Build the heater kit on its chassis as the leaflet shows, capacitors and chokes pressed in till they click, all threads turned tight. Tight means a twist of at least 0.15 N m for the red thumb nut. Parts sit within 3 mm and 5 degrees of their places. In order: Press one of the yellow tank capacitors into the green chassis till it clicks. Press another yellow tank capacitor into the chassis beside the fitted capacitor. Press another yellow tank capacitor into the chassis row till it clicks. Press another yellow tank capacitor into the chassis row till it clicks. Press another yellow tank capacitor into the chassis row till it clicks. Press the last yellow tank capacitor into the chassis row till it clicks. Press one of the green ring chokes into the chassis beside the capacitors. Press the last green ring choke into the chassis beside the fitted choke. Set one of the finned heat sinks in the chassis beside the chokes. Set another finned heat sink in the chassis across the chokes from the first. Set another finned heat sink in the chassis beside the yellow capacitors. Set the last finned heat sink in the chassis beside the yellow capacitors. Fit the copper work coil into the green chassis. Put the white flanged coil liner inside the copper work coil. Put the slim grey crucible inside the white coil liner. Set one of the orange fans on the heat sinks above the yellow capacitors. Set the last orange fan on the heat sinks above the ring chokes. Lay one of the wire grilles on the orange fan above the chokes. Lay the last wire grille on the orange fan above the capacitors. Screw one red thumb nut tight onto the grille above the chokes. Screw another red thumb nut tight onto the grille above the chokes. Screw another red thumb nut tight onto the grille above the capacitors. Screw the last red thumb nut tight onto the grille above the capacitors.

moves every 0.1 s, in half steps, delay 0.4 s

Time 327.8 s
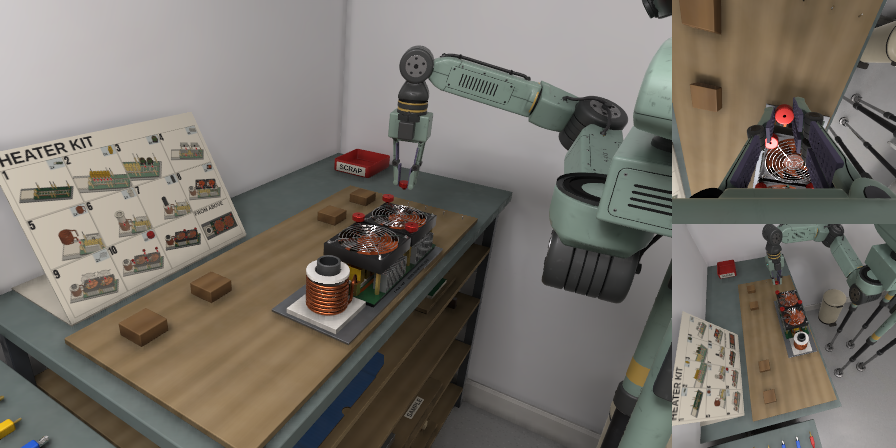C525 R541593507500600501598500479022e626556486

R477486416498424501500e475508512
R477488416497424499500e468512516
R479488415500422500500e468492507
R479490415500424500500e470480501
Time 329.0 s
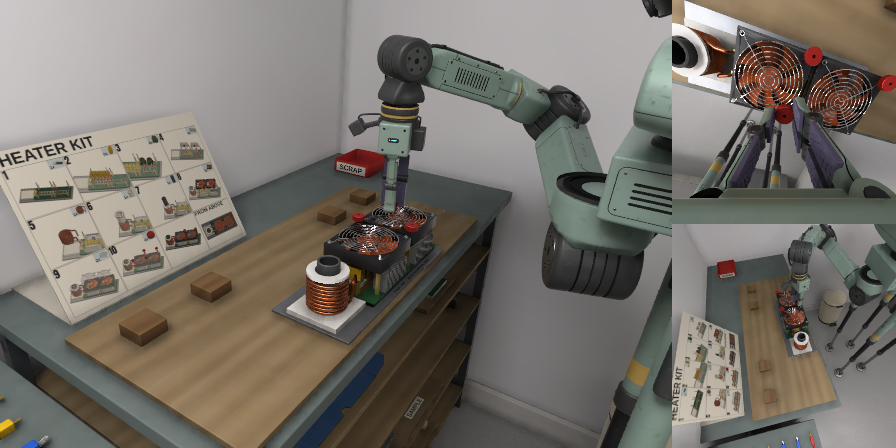C525 R528587453500600500512500599022e606554490

R492532464497468499500e465522506
R496530482498484501500
R499520494
R500506500500500500500
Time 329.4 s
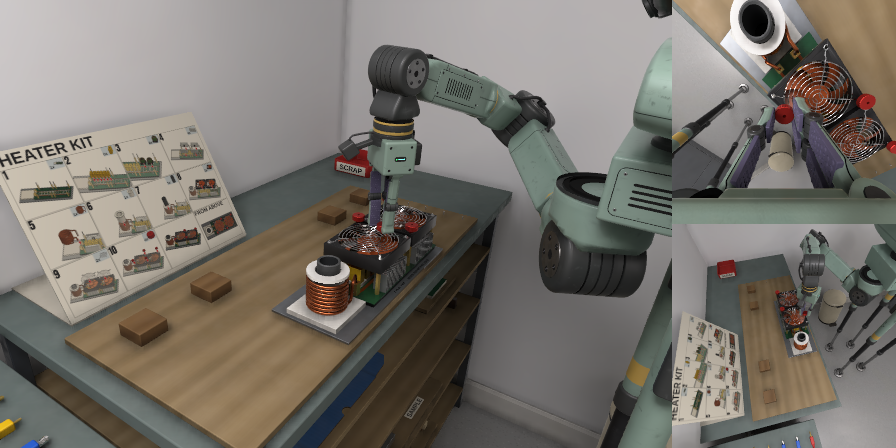C525 R524591438500600500466500594022e592558492

hold
hold
R500508500
R502516499
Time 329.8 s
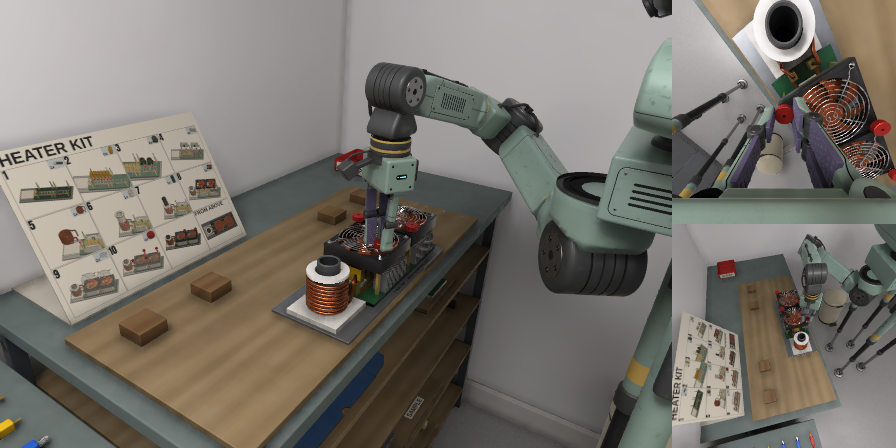C525 R524595436500600500459500591022e589560493

R500520500
R501516502
R501512502
hold
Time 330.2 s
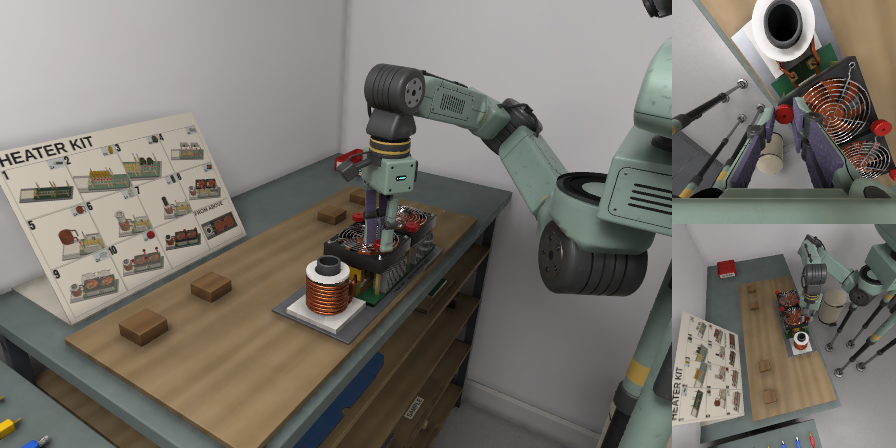C525 R524596436500600500460500591022e589561493

hold
R501498502e504492498
R501486502
R500484500
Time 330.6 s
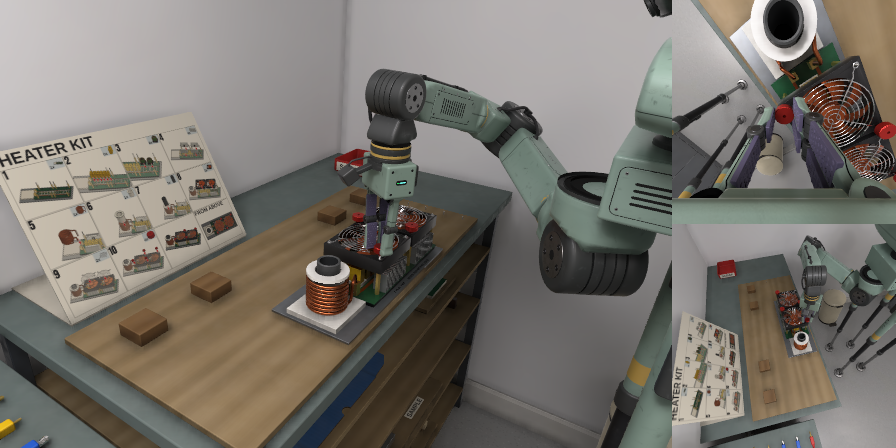C525 R524597436499600500460500591022e589562493

R500490500
hold
hold
R500508500
R500516500
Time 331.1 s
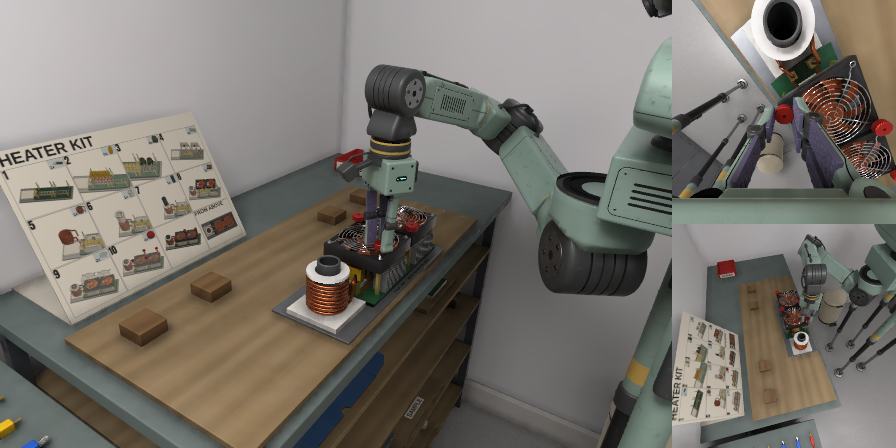C525 R524595436500600500460500591022e590560493

R500518500
R500516500
hold
hold
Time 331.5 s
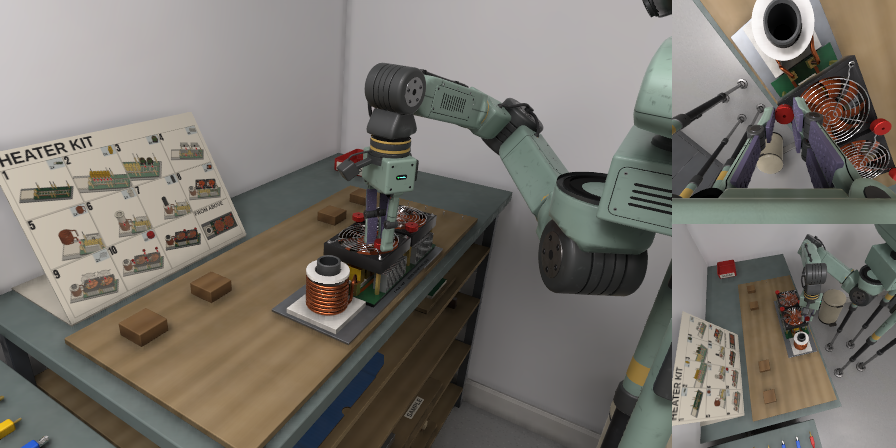C525 R524596436500600500460500591022e590561493

R500502500500522500500e512484497
R500502500500550500500
R500502500500584500500e527452487
R498502501500610500500e534436479
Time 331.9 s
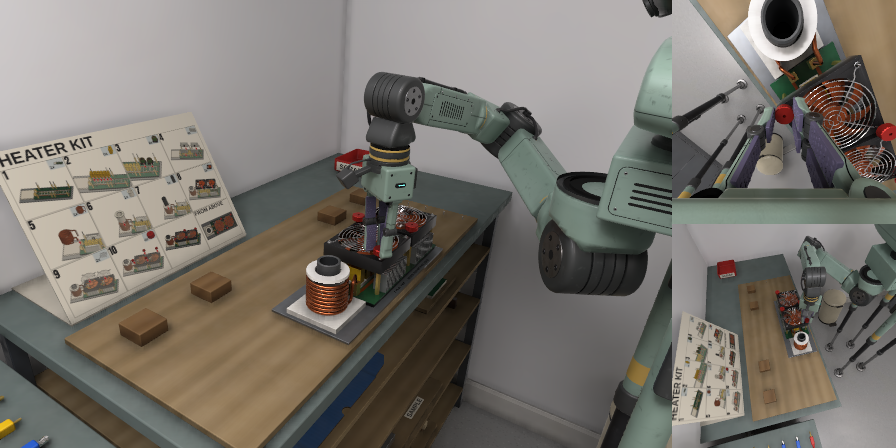C525 R524598436500600500460500591022e590563493

R498502501500624500500e530442479
R498502501500626500500e517464485
R498502501500626500500e506486495
R498502501500626500500e499504503
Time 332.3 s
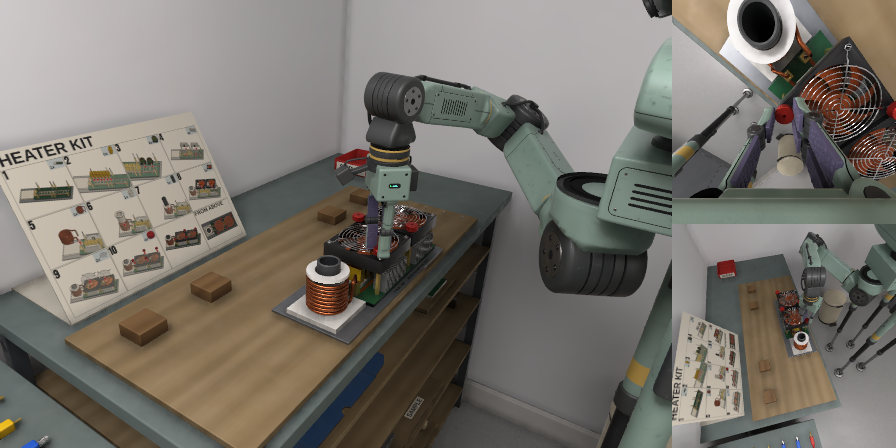C525 R524598436500600500501500600022e595553490

R498502501500626500500e502504504
R499502503500626500500e503502501
R499502503500628500500e504496498
R499502503498626501500e503502501
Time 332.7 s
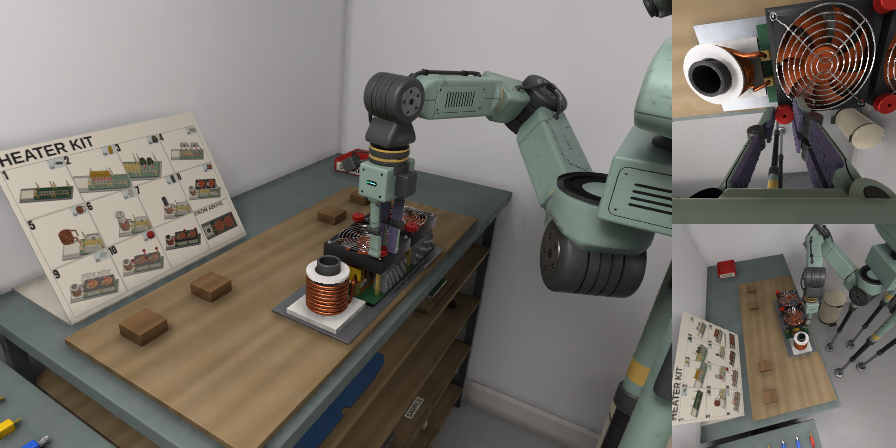C525 R524598436500600500578500562022e597549489

R499502503498628501500e500510504
R501502502500626500500e503502501
R501502502500626500500e501498497
R501502502500628500500e502498499
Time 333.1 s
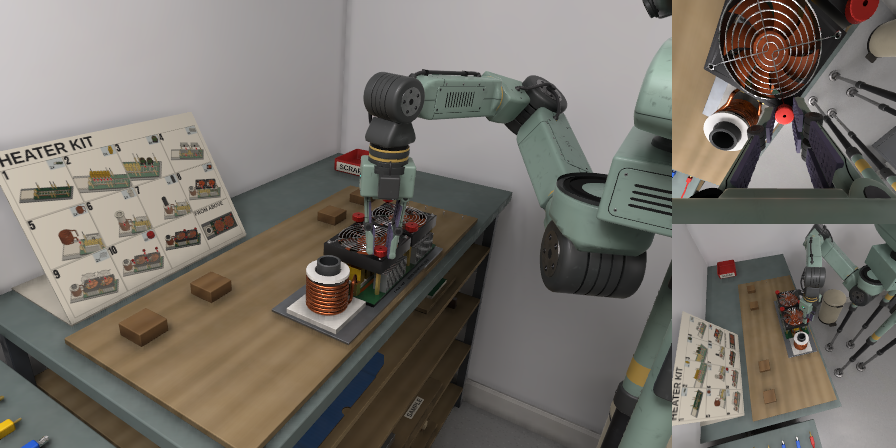C525 R524598436500600500598500478022e597549489

R501502502500628500500e500502500
R501502502500626500500e499506503
R501502502500628500500e504496498
R501502502499626498500e504494498
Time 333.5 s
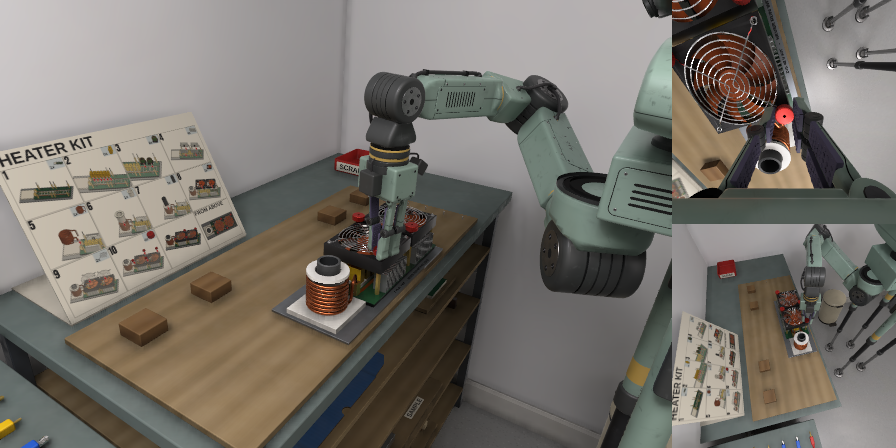C525 R524598437499600500544500410022e597549489

R500502500498628501500e503502501
R500502500498628501500e501504502
R500502500498628501500e501504502
R500502500498624501500e503496496
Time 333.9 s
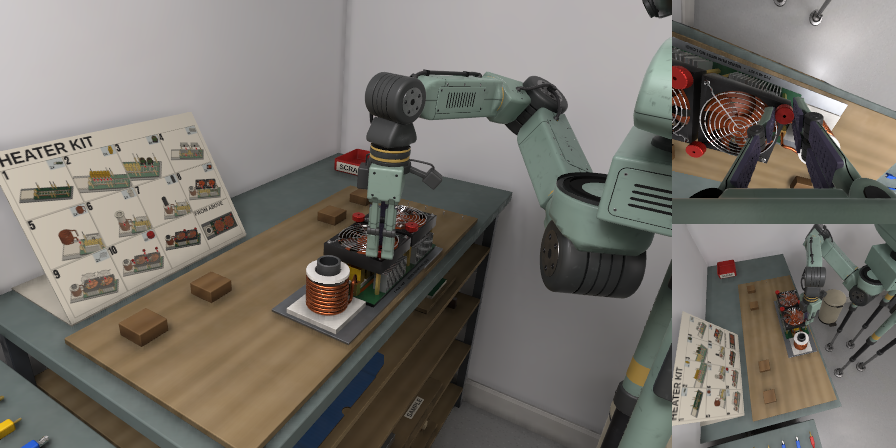C525 R524598437500600500458500409022e598548488

R500502500498626501500e504498498
R500502500498618501500e508482489
R500502500500578500500
R500502500500532500500
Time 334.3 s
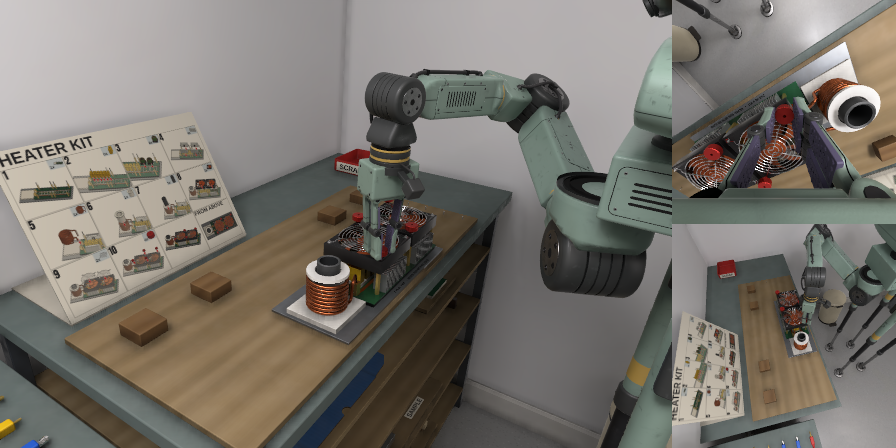C525 R524598436500600500403500476022e598548488

R500502500500506500500
hold
hold
R500502500500490500510
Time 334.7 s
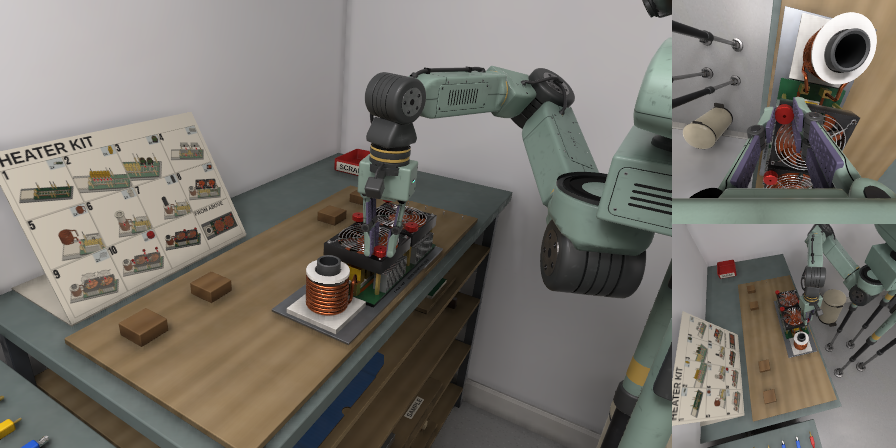C525 R524598436500600500409500542022e599545487

R500502500500480500508
R500500500500456500500
R500498500500432500500
R500500500500404500500
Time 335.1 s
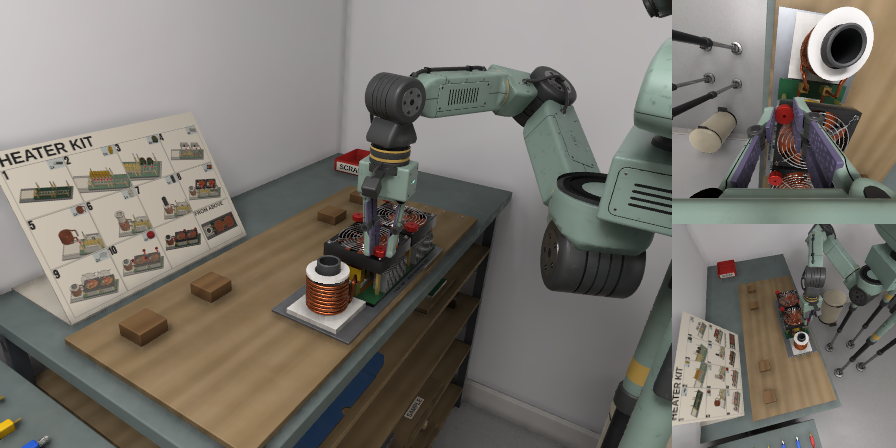C525 R524599436500600500409500542022e599545487

R499500503500386500500
R499502503500374500500e478544515
R498500501500372500500e495508503
R500500500503376501500e497498499
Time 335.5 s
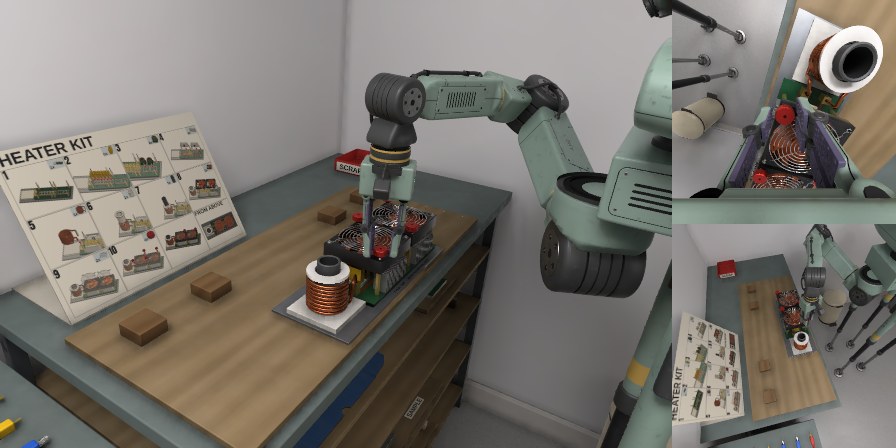C525 R524599436500600500400500507030e595553490

R500500500503372501500e498502501
R500502500500374500500e502496499
R498500501500374500500e504492498
R498498501500374500500e496504502
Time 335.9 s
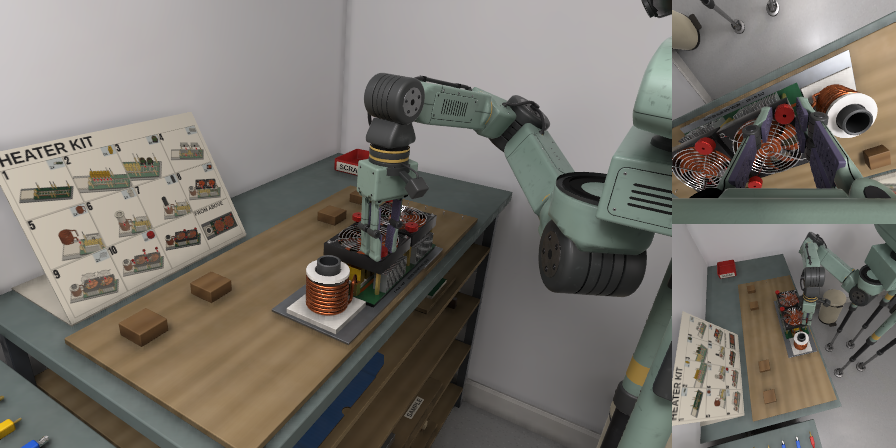C525 R524599437500600499430499428030e592559492

R500500500500372500500e496506502
R499500498500372500500e502496499
R499500498501374502500e504492498
R500500500501376502500e498504501
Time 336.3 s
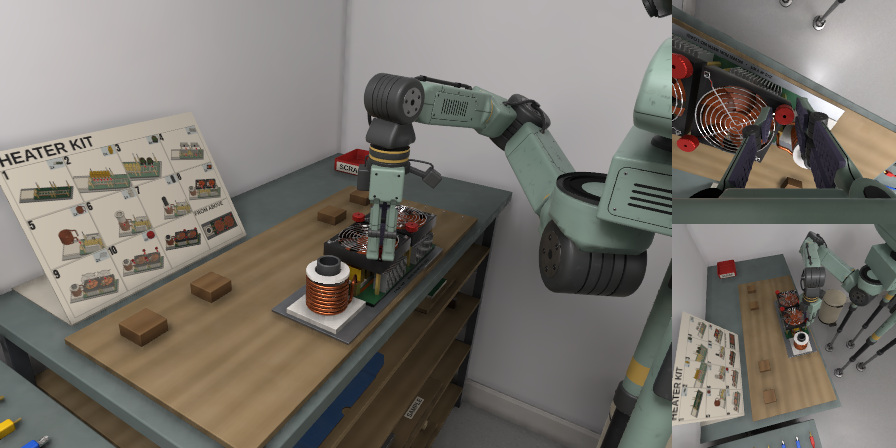C525 R524599437500600500512500401030e592559492

R500502500500372500500e498504501
R500500500500370500500e501496497
R499500498501372502500e501494497
R501500497501374502500e496504502
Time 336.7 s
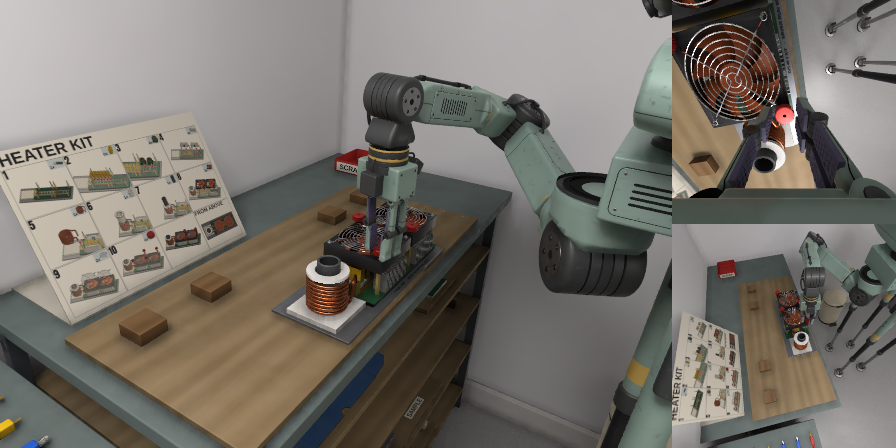C525 R524599436500600500585500447030e592559492

R502500499500372500500e496504502
R500500500500372500500e502496499
R500500500500372500500e504494498
R500500500501372502500e498506501
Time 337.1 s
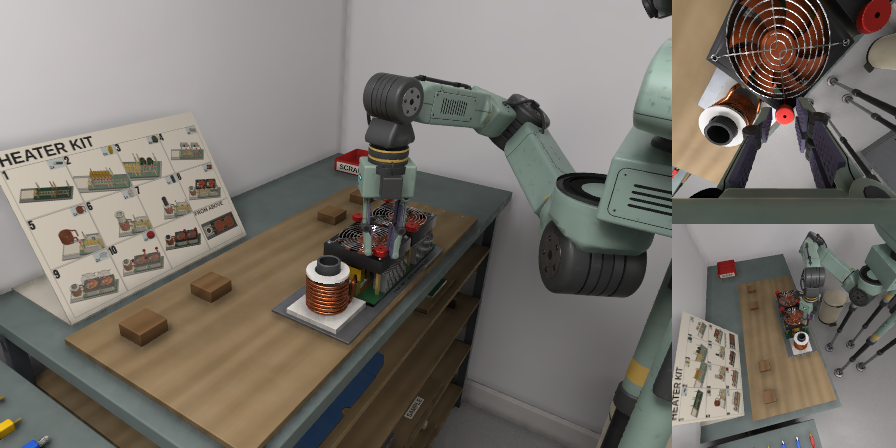C525 R524599436499600500594501533030e592559492

R500500500501382502500e500502500
R500500500500424500500
R502500499500470500500
hold
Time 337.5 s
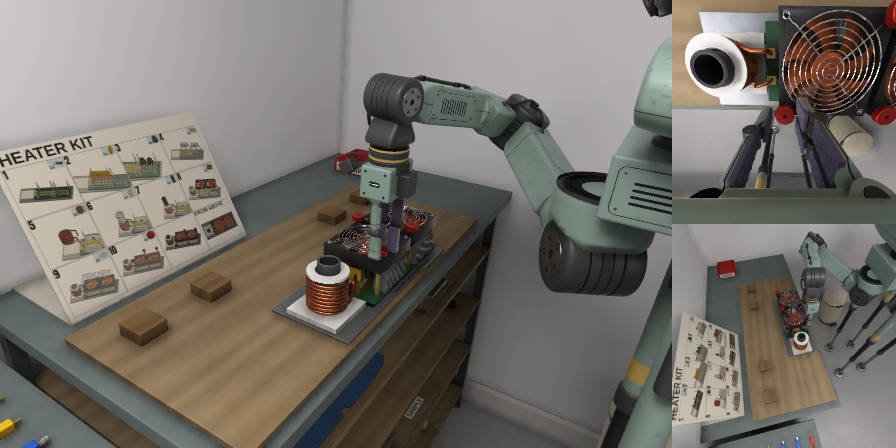C525 R524599436500600499532500595030e592559492

hold
R500500500500508500483e505488496
R500500500500520500500e508482494
R500500500500544500500
